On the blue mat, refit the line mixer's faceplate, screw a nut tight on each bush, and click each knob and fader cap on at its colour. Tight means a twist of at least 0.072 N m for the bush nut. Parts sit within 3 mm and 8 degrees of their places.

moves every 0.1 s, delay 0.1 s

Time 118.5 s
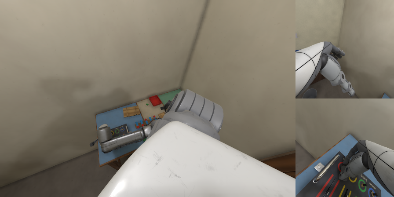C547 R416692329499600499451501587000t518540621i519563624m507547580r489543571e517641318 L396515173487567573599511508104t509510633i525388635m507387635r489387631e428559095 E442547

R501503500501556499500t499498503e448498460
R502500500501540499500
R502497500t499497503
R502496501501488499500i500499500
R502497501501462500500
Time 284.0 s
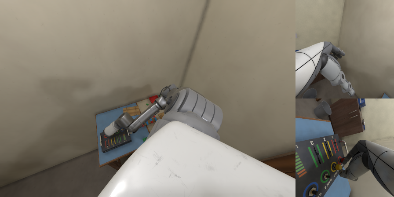C547 R427683332463584540427500431008t516534634i517569635m507547580r489543571e537608362 L396515173487567573599511508104t509510633i525388635m507387635r489387631e428559094 E442547

Rt500503500i500496500
Rt500503500i500496500
Rt501503500i501495500
Rt501504500i501495500
Ri501495500
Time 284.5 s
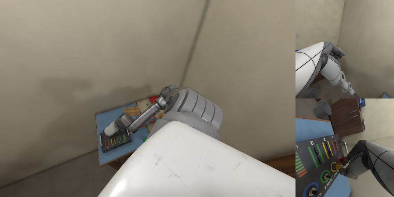C547 R427683332463584540427500431000t517538634i517562635m507547580r489543571e537608362 L396515173487567573599511508104t509510633i525388635m507387635r489387631e428559094 E442547

Rt500503500i500495500
Rt500503500i500496500
Rt500503501
R501501500t500504500
R500503500499500501500t500503499i501496499
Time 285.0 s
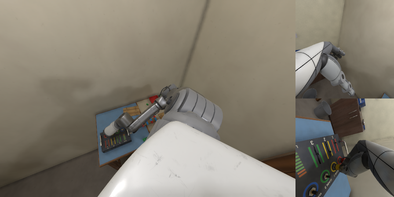C547 R427683332463584540427500431000t517542635i518557636m507547580r489543571e537608362 L396515173487567573599511508104t509510633i525388635m507387635r489387631e428559094 E442547

R500505500t501507497i502492497m500500497r500500498
R501507501t501513495i502487495r500500497
R502509501t503523491i504477490m500500496r500500497
R502512501t504532485i507468483m500500497r500500497
R502513501t504532485m500500497r500500497
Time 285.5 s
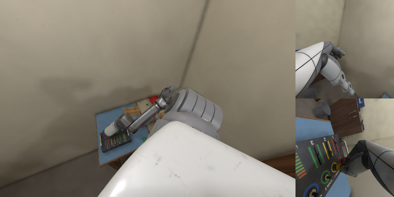C547 R426684332461583539428499431000t517543634i518555635m507547577r489543568e537609361 L396515173486567573599511508104t509510633i525388635m507387635r489387631e428559094 E442547

R502512501t504532485i506469483m500500497r500500497
R502507501t504532485m500500497r500501497
R502501501t504532485m500500497r500501497
R502497501t504532485m500500497r500501497
R502493501t504532485m500500497r500501497
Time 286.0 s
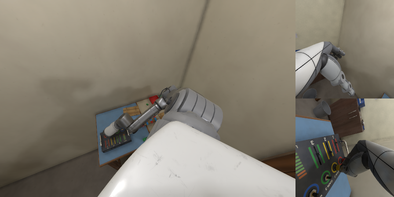C547 R426684332462584539428499431000t517543635i518554635m507548572r489544564e537609361 L396515173487567573599511508104t509510633i525388635m507387635r489387631e428559094 E442547

R502492501t503529487i505472485m500500497
Rt504531485i506469483m500501498r500501499
Rt504531485r500501499
Rt503527488i505474487
R501500500t503527488r500501500
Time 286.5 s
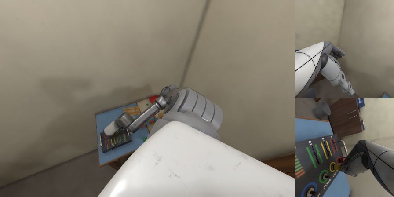C547 R426682332462584539427499431000t517544634i518553635m507548568r489546560e537608362 L396515173486567573599511508104t509510633i525388635m507387635r489387631e428559094 E442547

Rt503526489i505475488r500500501
Rt502523490i504478489m500500501
Rt502520492i503482492
R501494500t501515494i502487494m500499503r500499502
R502487500t500499498i499505500m500499506r500499505
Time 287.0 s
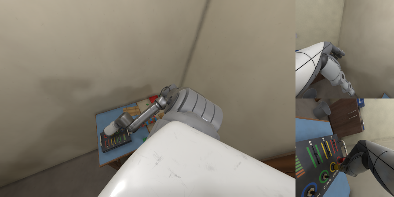C547 R426682332462584539427499431000t517544634i519554635m507548569r489546561e537608362 L396515173487567573599511508104t509510633i525388635m507387635r489387631e428559094 E442547

R514489509500504500500t498486500i499512500m500499509r500497508
R532497522501509500500t497482500i498520501m500499508r500498508
R543502530502512501500i498517501m500499504
R546502531502513502500t499493500m500500502
R545502531502514501500
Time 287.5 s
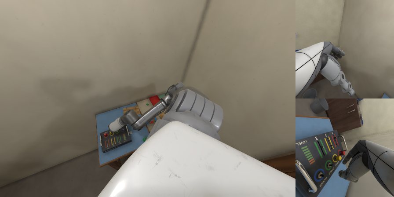C547 R438679340466583544420500440015t515528634i517573636m507546579r489543571e550605361 L396515173487567573599511508104t509510633i525388635m507387635r489387631e429559094 E443547

R544503532502514501500
R543502531503514501500t500501500e540495482
R544501531503514500500
R544501531503514500500
R544501531503515500500
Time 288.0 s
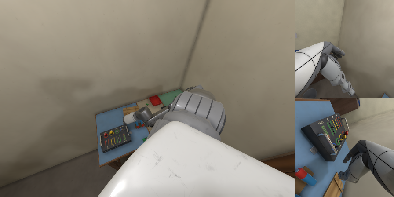C547 R461679358478581554408500462018t515527634i516576636m507547580r489543571e573602352 L396515173487567573599511508104t509510633i525388635m507387635r489387631e428559094 E442547

R545501531503515501500
R544501531503514501500
R543501531503514500500
R543501531503514500500
R543501531503514500500
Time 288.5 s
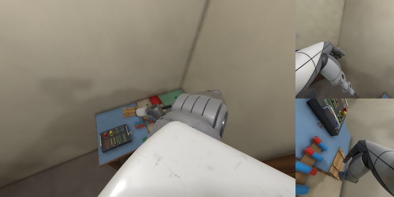C547 R484680375492579561401500487018t515527634i516576636m507547580r489543571e589599340 L396515173487567573599511508104t509510633i525388635m506387635r489387631e428559094 E442547

R543501531503515500500e517497481
R543500531503514500500e514497484
R543501531502514499500e512499484
R543501531502514499500e509500485
R542500532503514499500e507500488
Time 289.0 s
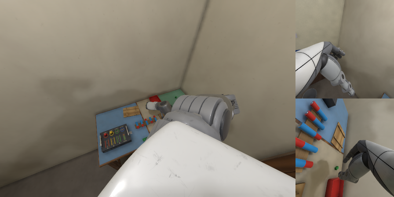C547 R508680393509577563401500514018t515527634i516576636m507547580r489543571e598598330 L396515173487567573599511508104t509510633i525388635m507387635r489387631e428559094 E442547

R542501532503514499500
R542501531503515499500
R543500531502515498500
R542500532502514498500
R541501532503514499500e499502500
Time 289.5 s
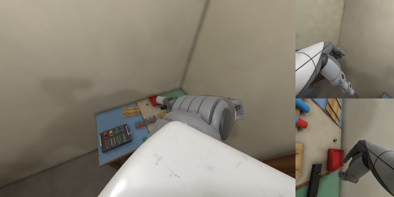C547 R532680410527574561408501539018t515527634i516576636m507547580r489543571e601598325 L396515173486567573599511508104t509510633i525388635m506387635r489387631e428559094 E442547

R542501532503514499500e497503502
R541502532502514499500e494506503
R540505531502514499500e491509504
R540510531502513498500
R539514530502513498500
